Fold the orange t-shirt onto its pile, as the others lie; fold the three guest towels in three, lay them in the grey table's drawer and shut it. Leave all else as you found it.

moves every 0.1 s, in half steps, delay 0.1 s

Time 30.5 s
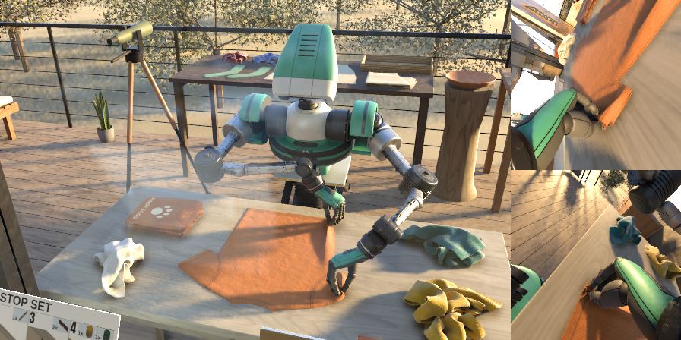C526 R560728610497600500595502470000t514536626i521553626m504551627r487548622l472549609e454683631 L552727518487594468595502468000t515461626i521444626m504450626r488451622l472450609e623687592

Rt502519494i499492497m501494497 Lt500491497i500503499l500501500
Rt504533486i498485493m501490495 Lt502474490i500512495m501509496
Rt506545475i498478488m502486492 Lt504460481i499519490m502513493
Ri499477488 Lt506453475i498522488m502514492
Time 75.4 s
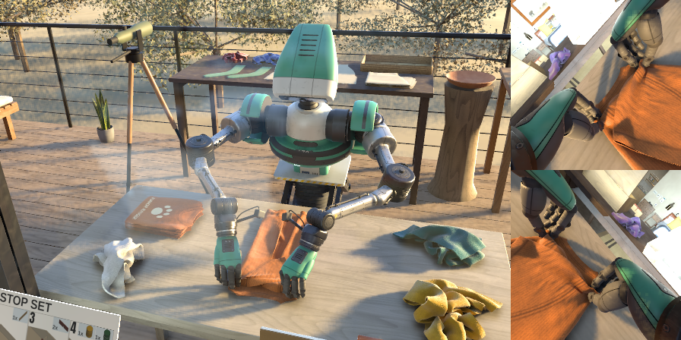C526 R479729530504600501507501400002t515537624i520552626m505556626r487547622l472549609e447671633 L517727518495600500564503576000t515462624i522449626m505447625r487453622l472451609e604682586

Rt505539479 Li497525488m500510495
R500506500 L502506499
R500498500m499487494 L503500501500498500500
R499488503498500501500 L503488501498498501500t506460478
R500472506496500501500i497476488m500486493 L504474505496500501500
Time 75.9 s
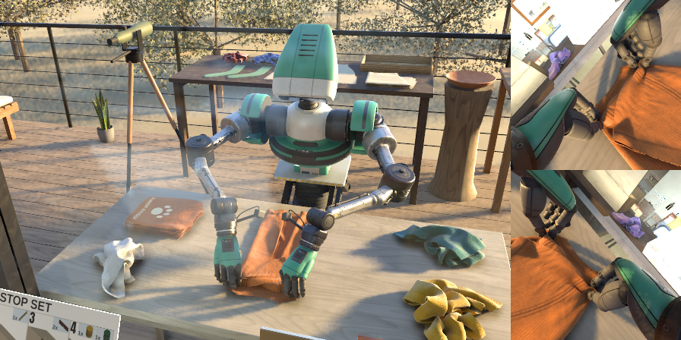C526 R479728530504600501507501400001t516538624i522553626m505556626r487547622l472549609e446671634 L517727518495600500564503577000t515462624i521449626m504448625r487453622l472451609e605682586

R501460510496500501500t505539479 L505462509494500502500
R504456513494500502500 L506458513494500502500m501510495
R506458517494500502500 L505458515494500502500
R506458517494500502500 L506460517494500502500
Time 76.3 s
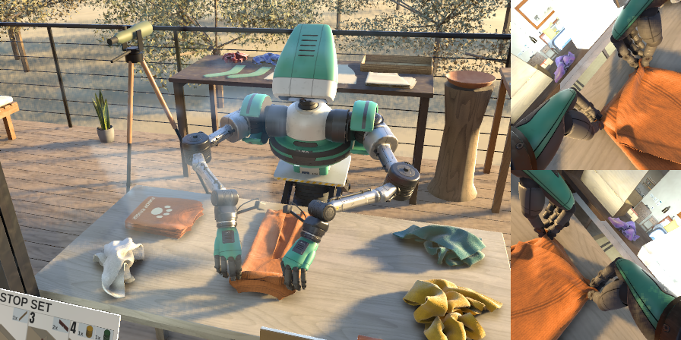C526 R479721532503600498507498400001t516538624i522553626m506556626r487547622l472549609e444668636 L518721519494600496564507577000t515462625i521449626m504448624r487453622l472451609e608680586

R507460521492500502500 L507460521492500502500
R508458525490500503500 L508460525492500502500
R509460527492500502500e478480522 L509462527492500502500
R509464529492500502500e480480521 L509466527492500501500
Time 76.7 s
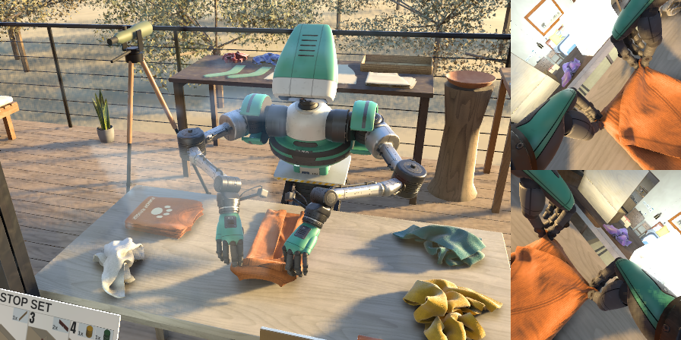C526 R481711537500600491507491401001t516539624i522554626m506556626r487547622l472549609e438664641 L519711524492599490564513576000t515462625i521449626m505448625r487453622l472451609e615678587

R508472525494500502500 L508472525494500500500
R506478519496500501500 L506478519496500501500
R504488511 L504488513498500501500
R502496506
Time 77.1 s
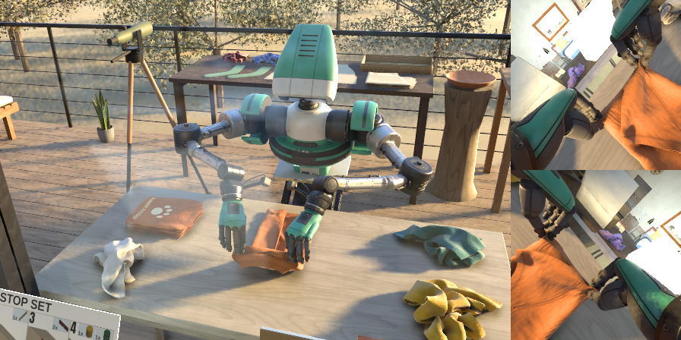C526 R482706541499599487507487401001t516539624i522554626m506556626r487547622l472549609e435662644 L521705529491599485563517576000t515462624i521449626m505448625r487453622l472451609e618677587

R501500502
hold
hold
hold
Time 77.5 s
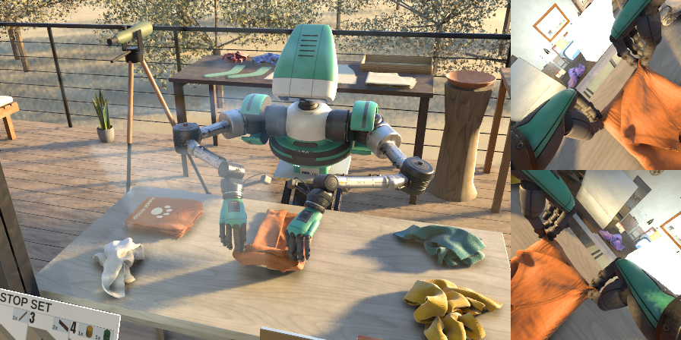C526 R482705542499599487507487401001t516539624i522554626m506556626r487547622l472549609e435662644 L521705529491599485563517575000t515462624i521449626m505448625r487453622l472451609e618677587

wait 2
R503492510496500501500 L503492510496500501500
R507482523490500503500 L505484522490500503500e523492507
R510474537487500504500 L510478537487502506500
R512474544485500505500 L513476546485502507500
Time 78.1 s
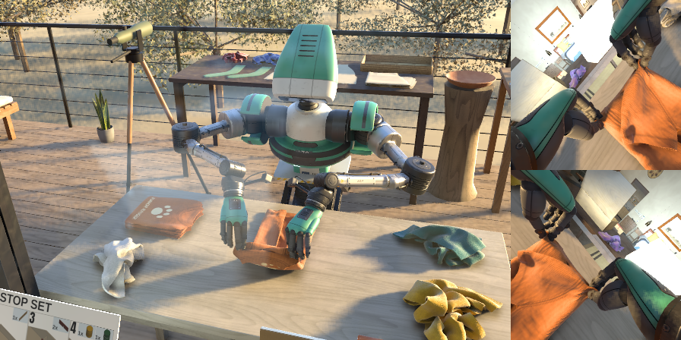C526 R483704543498599484508484402001t516539624i522554626m506556626r487547622l472549609e434661646 L521704531490598482563520575000t515462624i521448626m505448625r487453622l472451609e620676588

R512478549483500506500 L514480548485500505500
R512484549485500505500 L511482547485500505500
R512490542489500504500 L509490541489500504500
R508494531490500503500 L509494533492500502500
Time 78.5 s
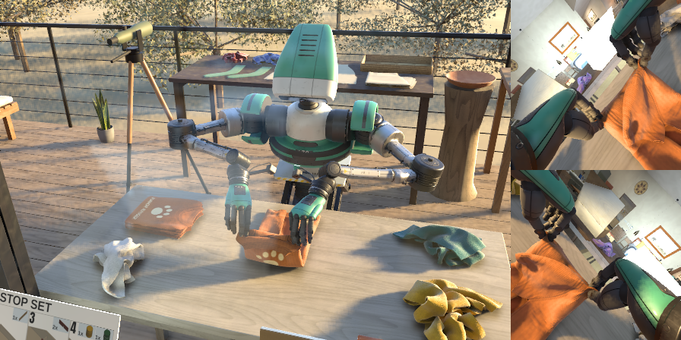C526 R486699554494596471508472404001t516539624i522554626m506556626r487547622l472549609e428662655 L524699542485594470562533571000t515462624i521448626m505448625r487453622l472451609e629677592

R506498517 L506496517496500501500
R502500506
L500500500
hold
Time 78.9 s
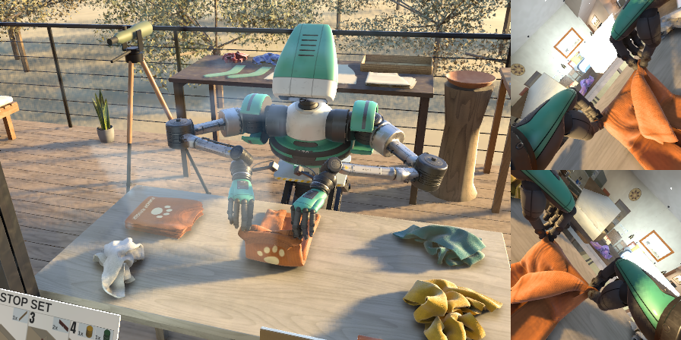C526 R487698557493595468509469405001t516539624i522554626m506556626r487547622l472549609e427662656 L525698545484593467562535570000t515462624i521448626m505448625r487453622l472451609e631677593

hold
hold
B495500500
B484500500
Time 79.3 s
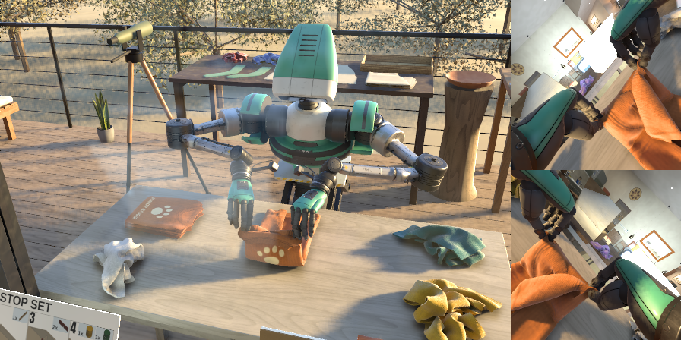C526 R487698557493595468509469405001t516539624i522554626m506556626r487547622l472549609e427662657 L525698545485593468562535570000t515462624i521448626m505448625r487453622l472451609e631677593

B470499500
B456499500
B446499500
L502494508498500501500 B442499501
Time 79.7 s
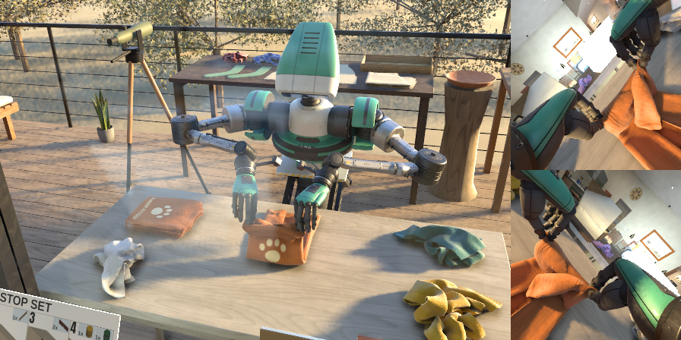C526 R491698570493595469509469405001t516539624i522554626m506556626r487547622l472549609e430662667 L529698558485593468562534570000t515462624i521448626m505448625r487453622l472451609e634677604

B443499501
B447499500
B456500500
B469500500
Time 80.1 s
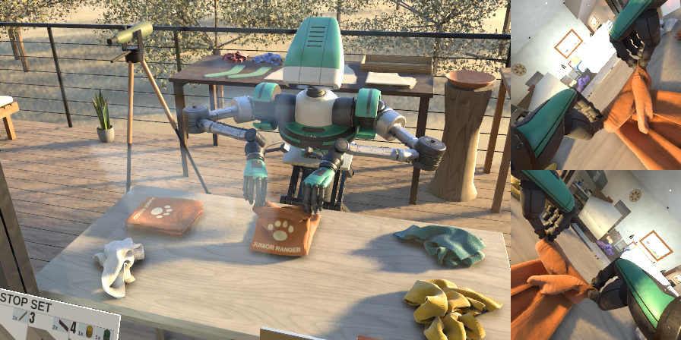C526 R499698596493594468509469405001t516539624i522554626m506556626r487547622l472549609e439662695 L537698584484593467562535570000t515462624i521448626m505448625r487453622l472451609e643677631

B484500500
hold
hold
hold
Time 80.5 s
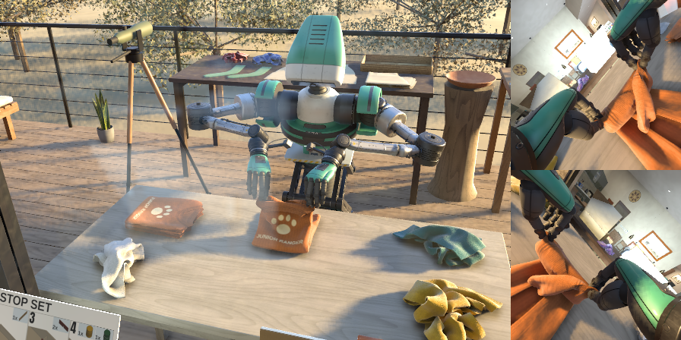C526 R500698599493595468509469405001t516539624i522554626m506556626r487547622l472549609e440662699 L538698587484593467562535570000t515462624i521448626m505448625r487453622l472451609e644677635

hold
hold
hold
hold
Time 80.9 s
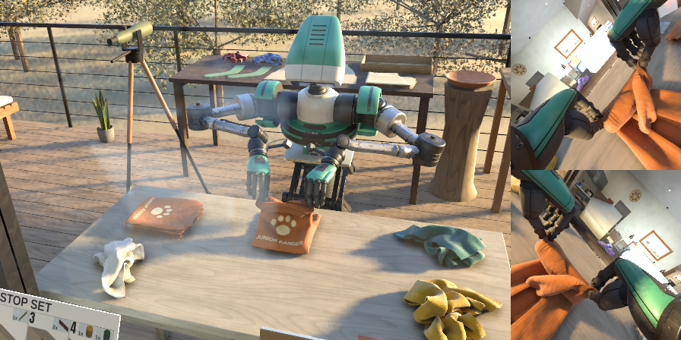C526 R500698600493595468509469405001t516539624i522554626m506556626r487547622l472549609e440662699 L538698587484593467562535570000t515462624i521448626m505448625r487453622l472451609e644677635

hold
hold
hold
hold
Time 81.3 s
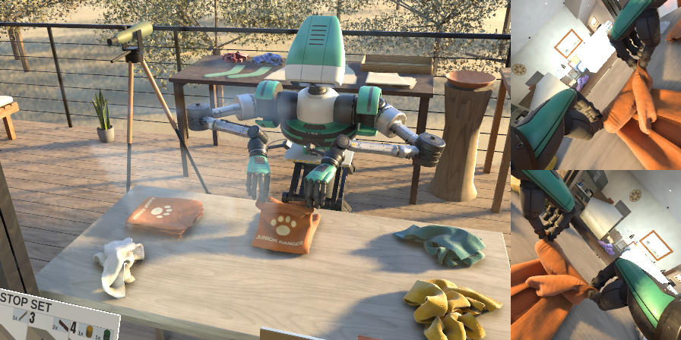C526 R500698599493595468509469405001t516539624i522554626m506556626r487547622l472549609e440662699 L538698587484593467562535570000t515462624i521448626m505448625r487453622l472451609e644677635

R502502506498500501500 L502502506498500501500
R504504511 L504504511
R504506520496500501500 L504506520496500501500
R506508525492500502500 L506508525492500502500
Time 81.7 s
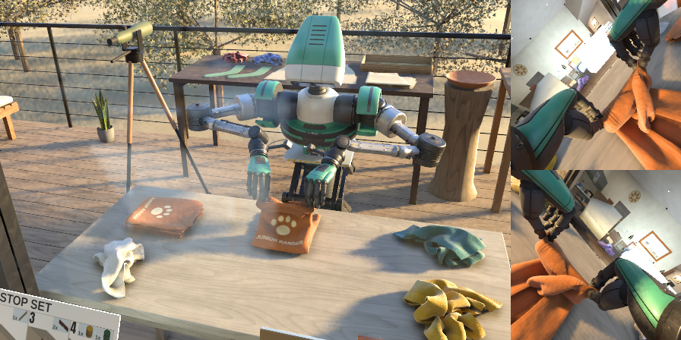C526 R500699601493594467509468406001t516539624i522554626m506556626r487547622l472549609e440663699 L539699588484593466562536570000t515462624i521448626m505448625r487453622l472451609e645677636

R508516531490500503500 L508516531490500503500
R509520535490500503500 L509520535490500503500
R509522535490500503500 L509522535490500503500
R509524533490500503500 L509524533488500502500
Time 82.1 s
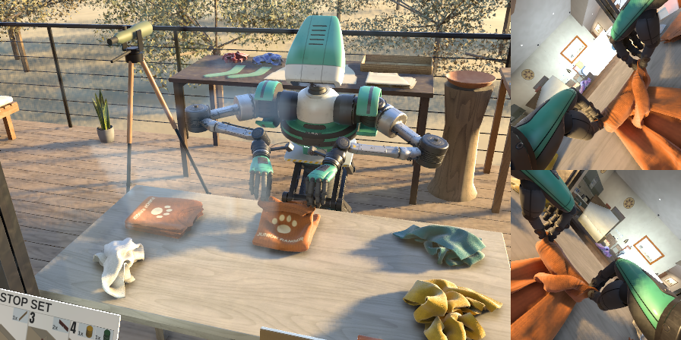C526 R502702607491591461510462408001t516539624i522554626m506556626r487547622l472549609e438665703 L540702595482590460561542567000t515462624i521448626m505448625r487453622l472451609e648680638

R507526529490500503500 L507526529488500502500
R507526527490500503500 L507528527490500503500
R506530525490500503500 L506532525490500503500
R506534525491500505500e494516515 L506534525490500503500
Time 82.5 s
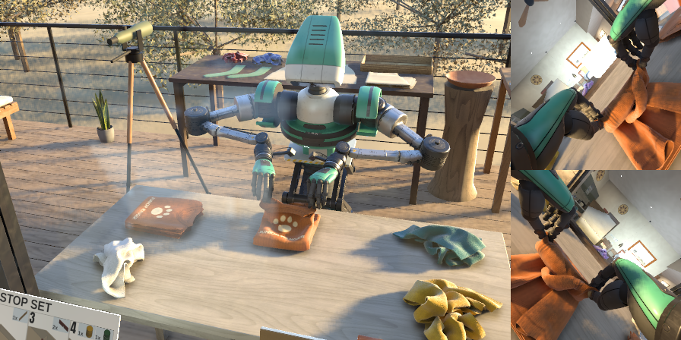C526 R503708614488588453511454412001t516539624i522554626m506556626r487547622l472549609e437671708 L542709601480585452560550563000t515461624i521448626m505448625r487453622l472451609e652685642

R506538523491500505500e497518511 L507536523490500503500
R505540522490500503500e499522511 L507538521490500503500
R504538520492500502500 L504538520492500502500
R503532516492500502500 L503534516494500502500
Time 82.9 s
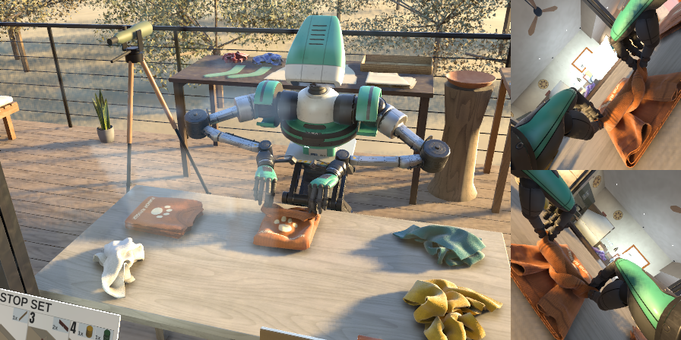C526 R504717618486584448512449415001t516539624i522554627m506556626r487547622l472549609e436675710 L543717606478581446559555559000t515461624i521448626m505448625r487453622l472451609e654689646

R503524510494500502500 L503524510494500502500
R502518506 L502516506e501502504
R501510504498500501500 L501508504e500498500
Le499498498
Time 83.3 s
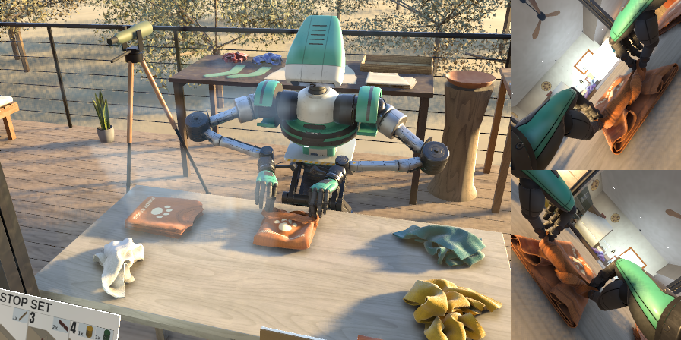C526 R505720620485582445512446417001t516539624i522554627m506556626r487547622l472549609e437678711 L543720607477580444558557558000t515461624i521448626m505448625r487453622l472451609e654690647

L500502500500500500500
hold
hold
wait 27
R499504504 L504504505
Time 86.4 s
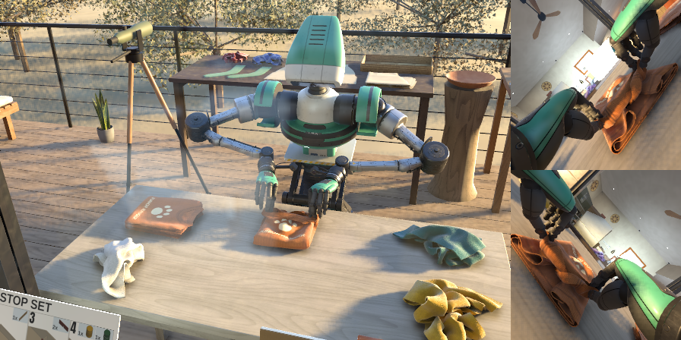C526 R505720620485582445512446417001t516539624i522554627m506556626r487547622l472549609e437678711 L543721607477580444558557558000t515461624i521448626m505448625r487453622l472451609e654690647

R500508506 L505508509
R501510510 L503510510
R501508510 L503508510
hold
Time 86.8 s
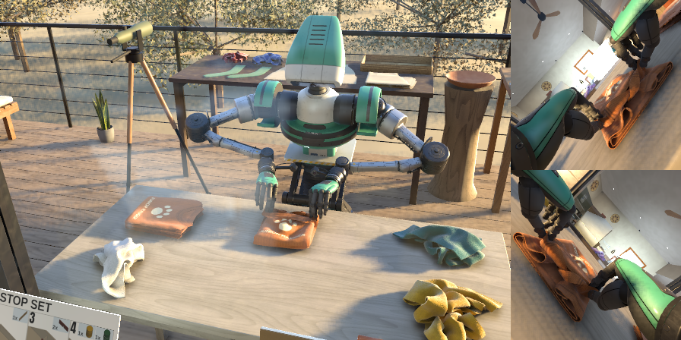C526 R505722621485582445512446417001t516539624i522554627m506556626r487547622l472549609e437679712 L544722609477580444558557558000t515461624i521448626m505448625r487453622l472451609e655691648

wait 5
Rt504536480i497476488m499486493l500501500 Lt505463480i497525488m500509495l500499500
Rt502521490i498488494m498495496r500508501l498506501 Lt503477490i499510496m500501498r499492501l499494501
Rt499497499i499508500m498508499r500518501l498517501 Lt500501498i500491500m499488500r499479502l498481501
Rt499483501i499516500m498514499r500520501l500522500 Lt500516500i499487499m500485500r500481500l500478500
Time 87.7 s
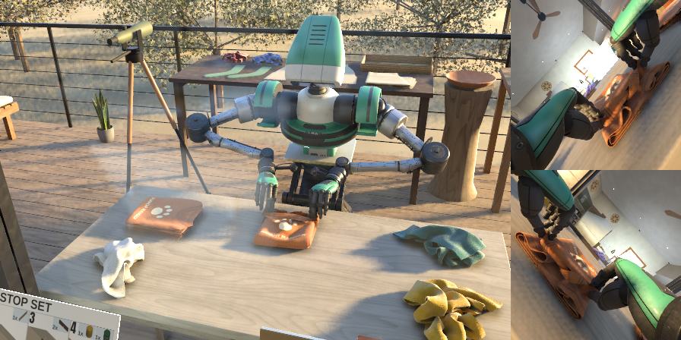C526 R505722621485582445512446417003t516540623i521556626m505559626r487555623l471556610e437679712 L544723609477580444558557558000t515460623i522445627m504444625r486444623l471444610e655691648

Rt499480501i500518499m499514499r501512499 Lt500520500i499482499m500484500l501485500
Ri500512499r501509499 Lt500518501i499485498m500489500r501492498l501493499
Rt500495500i500504499m500503500r500505499l501504499 Lt500506501i500493500m500495501l501496499
Ri500499500 Li500499500
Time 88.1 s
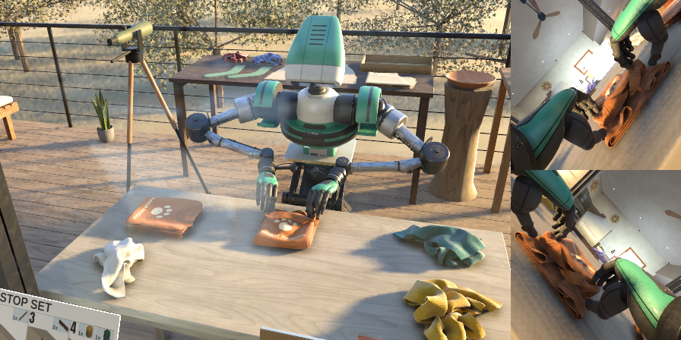C526 R505722622485582445512446417036t515521624i521573625m504572625r488571622l472573609e437679712 L544723609477580444558557558037t515479624i521427625m504428625r487429621l472428609e655691648

Rm500499500 Lr500499500
Rt500501500m500499500 Lt500499500m500501500
hold
R502498499 L500498500
hold
L500496500
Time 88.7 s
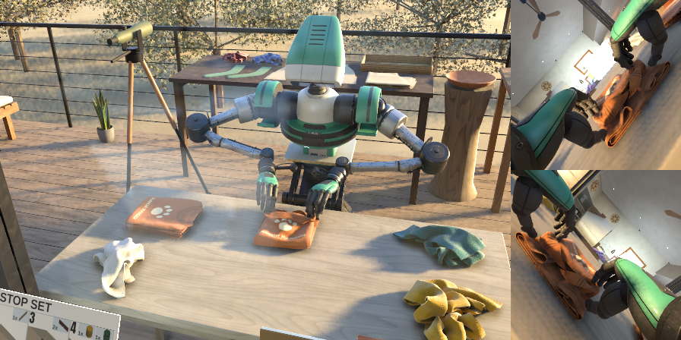C526 R505722621485582445512446417034t515522624i521571625m504571625r487572622l472574609e437679712 L544722609477580444558557558035t515478625i521428625m504429626r487428621l473426609e655691648

R501498502
hold
R501498502502500499500 L503498501503500501500
R501498502504498494500 L503498501507502502500
